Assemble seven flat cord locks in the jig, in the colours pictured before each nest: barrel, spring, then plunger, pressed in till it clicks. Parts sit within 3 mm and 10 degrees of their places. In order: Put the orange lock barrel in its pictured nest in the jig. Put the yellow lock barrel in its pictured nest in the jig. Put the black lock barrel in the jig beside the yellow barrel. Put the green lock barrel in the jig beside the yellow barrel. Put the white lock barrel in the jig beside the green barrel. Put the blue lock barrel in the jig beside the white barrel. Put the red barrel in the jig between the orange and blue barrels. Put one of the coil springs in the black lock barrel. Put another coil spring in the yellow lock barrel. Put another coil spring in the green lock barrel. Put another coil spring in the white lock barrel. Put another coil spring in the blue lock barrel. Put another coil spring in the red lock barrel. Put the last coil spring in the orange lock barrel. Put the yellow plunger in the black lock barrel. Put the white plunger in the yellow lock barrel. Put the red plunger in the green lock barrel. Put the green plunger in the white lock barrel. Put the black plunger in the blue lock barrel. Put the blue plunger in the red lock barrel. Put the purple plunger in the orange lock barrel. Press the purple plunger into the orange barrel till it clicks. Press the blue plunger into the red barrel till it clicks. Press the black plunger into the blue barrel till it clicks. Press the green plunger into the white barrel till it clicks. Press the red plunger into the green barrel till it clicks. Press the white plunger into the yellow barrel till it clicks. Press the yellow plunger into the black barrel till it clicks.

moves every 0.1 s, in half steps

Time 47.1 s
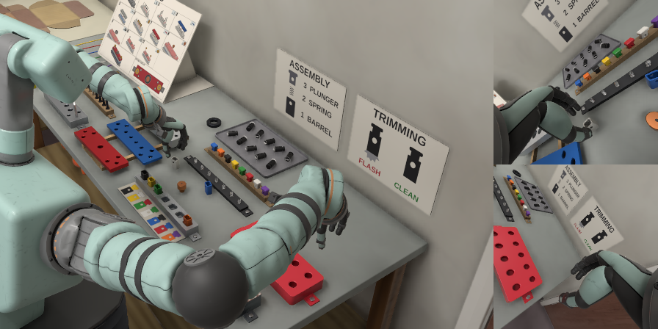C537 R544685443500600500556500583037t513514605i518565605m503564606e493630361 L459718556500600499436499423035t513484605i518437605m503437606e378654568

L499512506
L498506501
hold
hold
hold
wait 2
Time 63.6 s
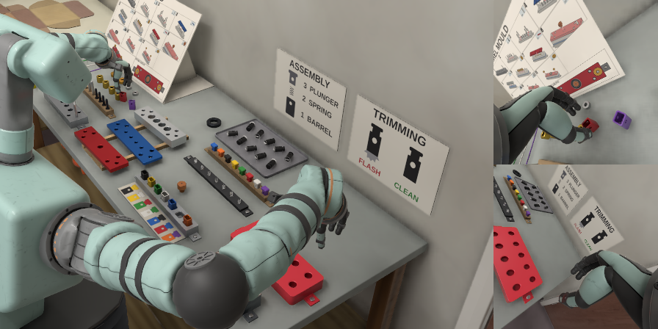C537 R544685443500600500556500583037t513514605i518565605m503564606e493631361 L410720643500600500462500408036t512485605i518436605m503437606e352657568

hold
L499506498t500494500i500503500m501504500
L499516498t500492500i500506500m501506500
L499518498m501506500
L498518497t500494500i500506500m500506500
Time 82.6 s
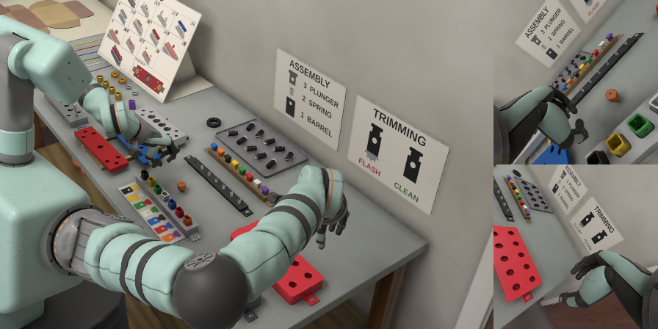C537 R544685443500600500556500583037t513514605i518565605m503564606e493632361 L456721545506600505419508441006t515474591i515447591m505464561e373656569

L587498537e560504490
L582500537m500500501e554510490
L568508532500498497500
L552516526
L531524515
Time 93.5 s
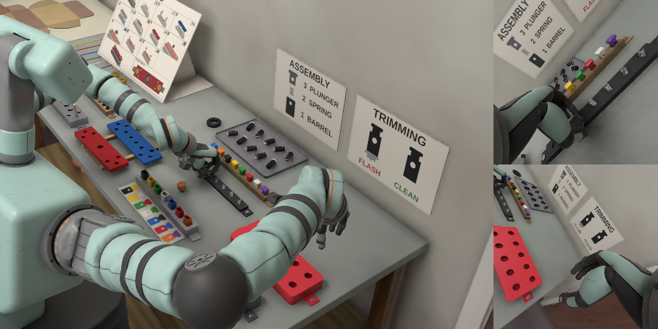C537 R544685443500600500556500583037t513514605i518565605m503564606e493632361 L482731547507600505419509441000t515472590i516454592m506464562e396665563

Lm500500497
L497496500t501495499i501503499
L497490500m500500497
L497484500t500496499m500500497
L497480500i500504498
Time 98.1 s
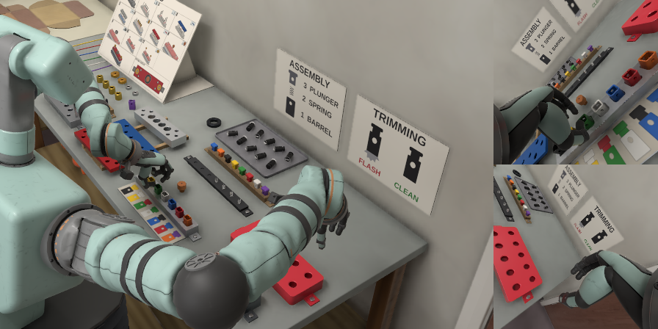C537 R544685443500600500556500583037t513514605i518565605m503564606e493632361 L452722525506600505420508441007t514476590i515449592m506464555e388656566

L559490526t500498500m500500505e515494496
L578494535m500500505e526500491
L586498539m500500504e530508490
L586498539500502497500e533514488
L582500537m500499502e534516485
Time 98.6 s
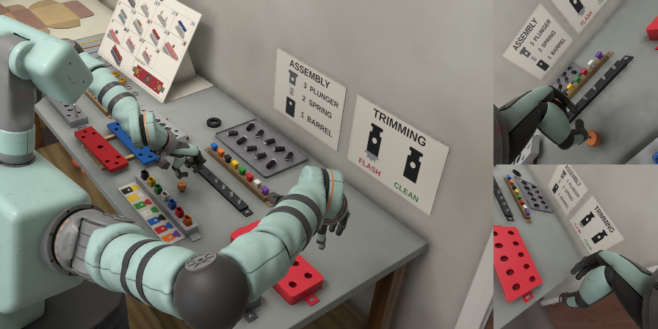C537 R544685443500600500556500583037t513514605i518565605m503564606e493632361 L474721534506600505419508441006t514474590i515447592m506464561e395657563

L569508533e532520486
L551518525e528524487
L529524516
L513522508
L503518500
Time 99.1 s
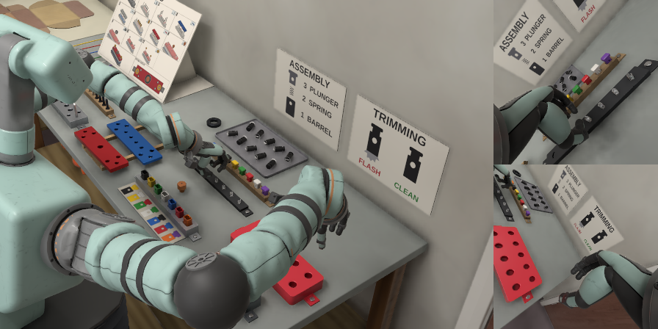C537 R544685443500600500556500583037t513514605i518565605m503564606e493631361 L486726540506600505419508441006t514474590i515447592m506463562e402662560

L497506500
L497500500
hold
hold
hold
hold
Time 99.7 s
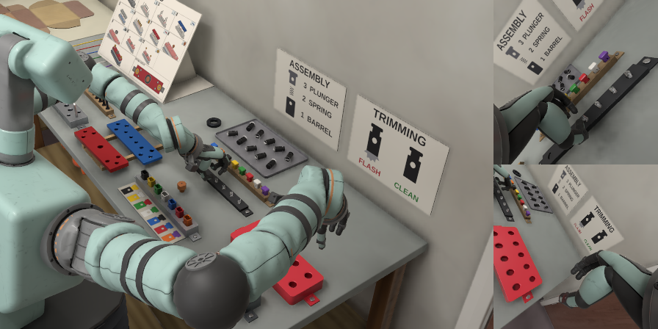C537 R544685443500600500556500583037t513514605i518565605m503564606e493631361 L487728540507600505419509441006t514474590i515447592m506463562e402663560

L499504498
L502512496
L502512496
L499510498499500498500
L497506500
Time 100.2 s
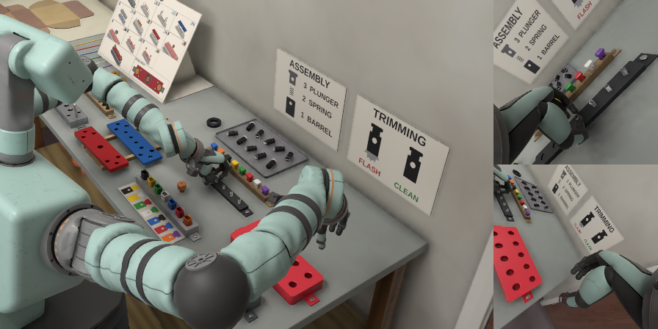C537 R544685443500600500556500583037t513514605i518565605m503564606e493631361 L487731540507600505419509441006t514474590i515447592m506463562e403666560

L497502500
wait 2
Lt500499500i500503499
Lt500496500i500506499
hold
Li500505500
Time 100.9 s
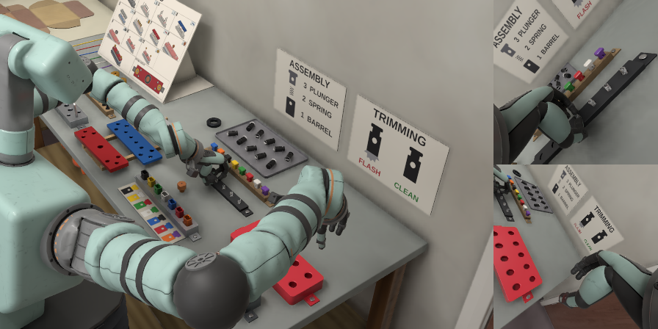C537 R544685443500600500556500583037t513514605i518565605m503564606e493631361 L487731540507600505419509441003t514472590i515450592m506463562e403666560

Lt500498500i500505500
Lt500501500i500501500
Lt501499499i501502498m500500498
Lm500500497
Lt501496498i501504498
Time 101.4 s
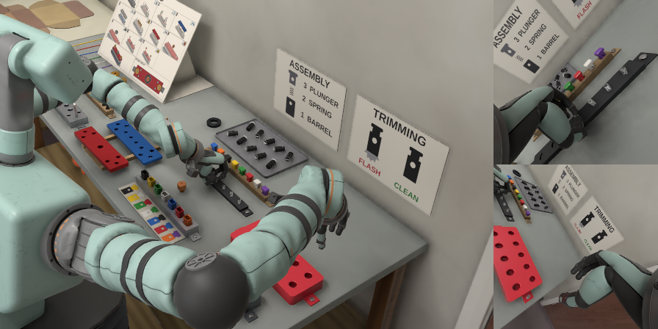C537 R544685443500600500556500583037t513514605i518565605m503564606e493631361 L487731540507600505419509441000t515471590i516454591m506463561e403666560

L497492500t500496499m500500497
L497488500m500500497
L497482500
L496474498m500500497
L488464494
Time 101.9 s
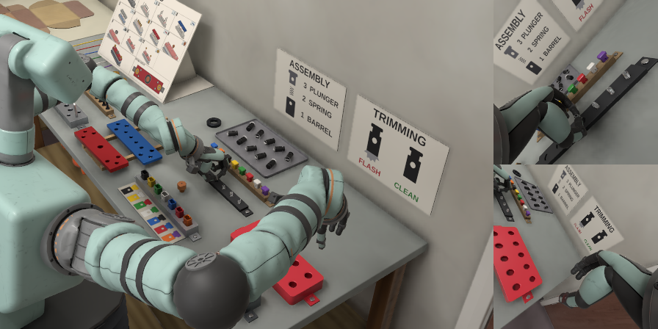C537 R544685443500600500556500583037t513514605i518565605m503564606e493631361 L487729540508600505419509441000t514470590i516454591m506463557e402664560

L478456487m500500498
L459458471
L441468457e485468506
L429480451
L425490449
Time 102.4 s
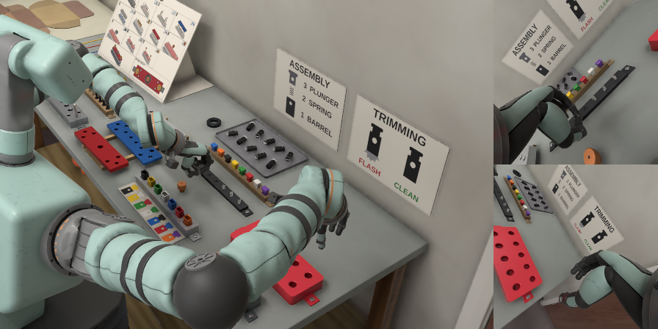C537 R544685443500600500556500583037t513514605i518565605m503564606e493631361 L475719531508600505419510441000t514470590i516454591m506463555e398656562

L432496451500498503500
L439498458
L448500464
L457502469
L468506477
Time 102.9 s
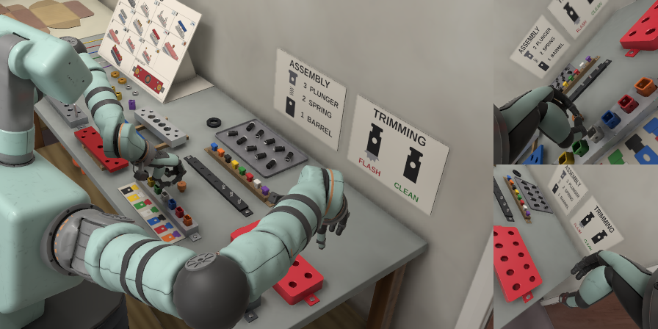C537 R544685443500600500556500583037t513514605i518565605m503564606e493631361 L460719520507600505420509441000t514470590i516454591m506463555e397655562

L476506485
L487504492
L493504498
hold
hold
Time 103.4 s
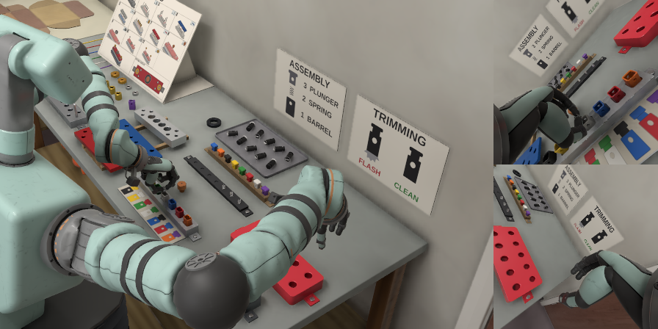C537 R544685443500600500556500583037t513514605i518565605m503564606e493631361 L457721518507600505420508441000t514470590i516454591m506463555e398656562

L497498500
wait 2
L497502500500502500500
L497506500
L498506501
L498506501
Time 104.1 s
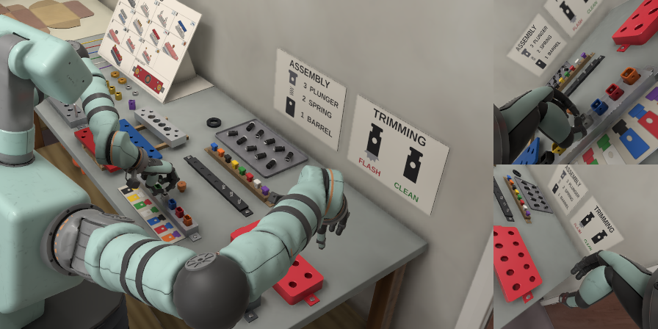C537 R544685443500600500556500583037t513514605i518565605m503564606e493631361 L457723518507600505419508442000t514470590i516454591m506463555e397657562

L497504500
hold
hold
L497498500t501498499i500502499m500500499
L497500500t500499500i500501500m500500499
Lt500501500i500499500m500500501
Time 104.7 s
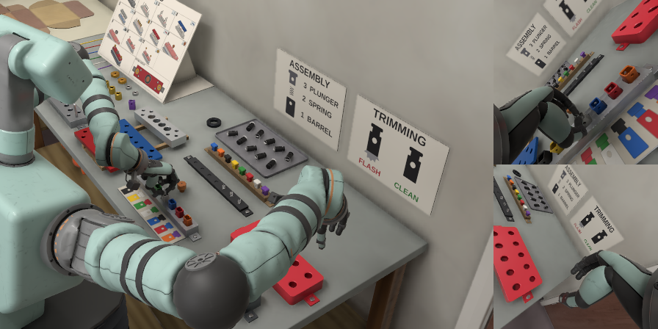C537 R544685443500600500556500583037t513514605i518565605m503564606e493631361 L457724518507600505419508441000t515470590i516454592m506463554e398658562

Lt500501500i500499500m500500501
Lt500502500i500498500
Lt500503500i500497500
Lt500504500i500496499
L497496500i500497500
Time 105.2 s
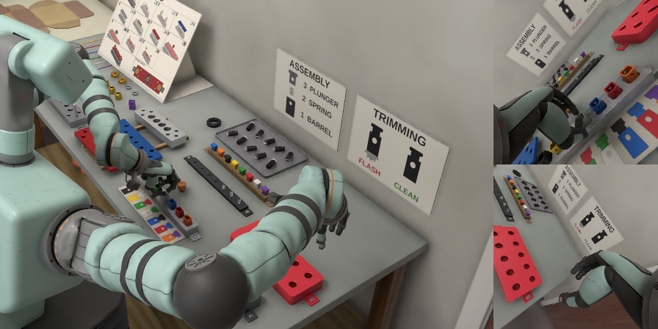C537 R544685443500600500556500583037t513514605i518565605m503564606e493631361 L457724518507600505419508441004t514473590i516450592m506463555e398658562

L500486500t500503500i500499500
L505476504t500501500i500498500m500500502
L531480515t500499500i499499500m500501504
L559490526m500500505e512498493
L576498536i499499500m499500505e518504491
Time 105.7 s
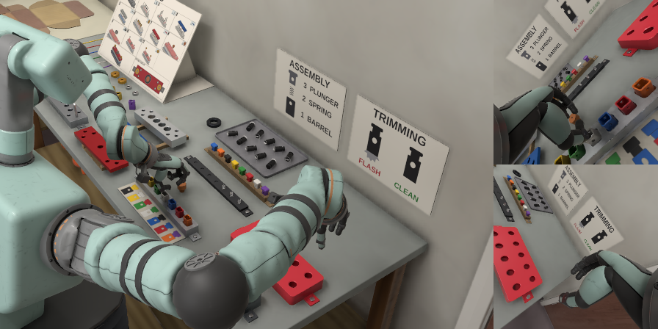C537 R544685443500600500556500583037t513514605i518565605m503564606e493631361 L464721521506600505419508441006t514475590i515448591m506464559e399656562

L584498540502500499500
L586498539
L582500537m500500501
L568510532
L552518526
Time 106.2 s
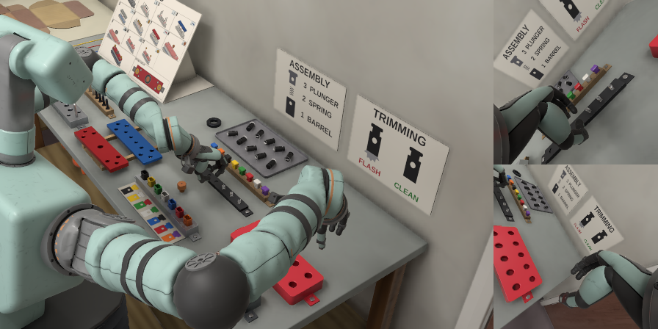C537 R544685443500600500556500583037t513514605i518565605m503564606e493631361 L485722531506600505419508441006t514474590i515447591m505463562e406660558

L531522515
L512522506
L501516502500500497500
L498506501
L497502500
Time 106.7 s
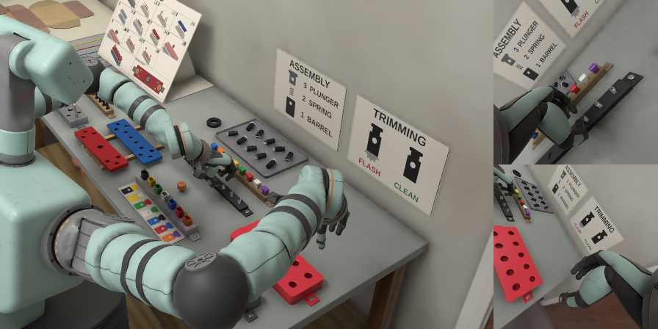C537 R544685443500600500556500583037t513514605i518565605m503564606e493631361 L492727534507600506419509441006t514474590i515447591m505464562e408664556

hold
hold
hold
hold
L500504497
L502510496
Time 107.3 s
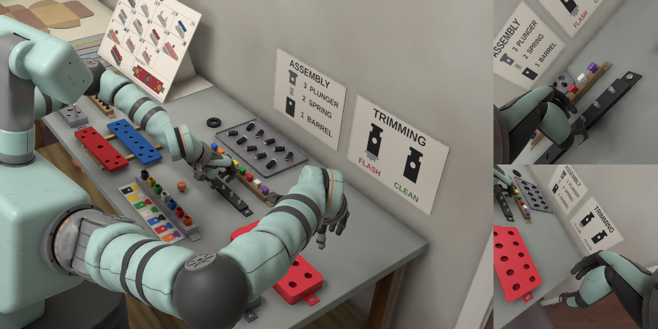C537 R544685443500600500556500583037t513514605i518565605m503564606e493631361 L492729533507600506420509441006t514474590i515447591m505464562e409665556

L500510497
L499508498
L497506500
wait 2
L497498500
hold
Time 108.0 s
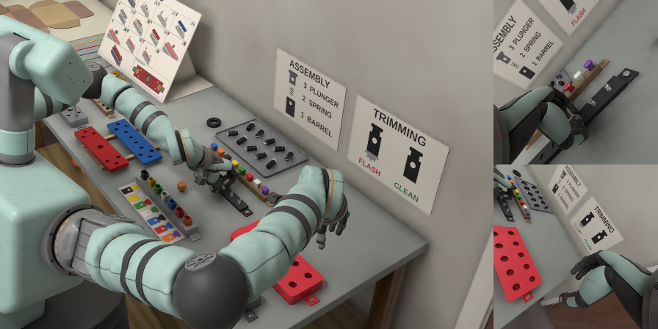C537 R544685443500600500556500583037t513514605i518565605m503564606e493631361 L492731533507600506420509441006t514474590i515447591m505464562e409667555

hold
Lt500498500i500503500
Lt500496500i500505500
hold
Li500505500
Lt500498500i500505500
Lt500498500i500505500
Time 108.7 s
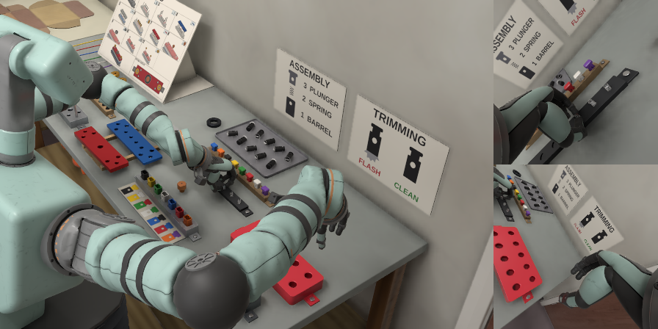C537 R544685443500600500556500583037t513514605i518565605m503564606e493631361 L492731533507600506420509441000t514471590i515452592m505464562e409667555

Lt500501500i500501499
Lt501499499i501502498m500500498
Lt501498498i501503497m500500497
L498494501t501496498i501504498
L497488500m500500497
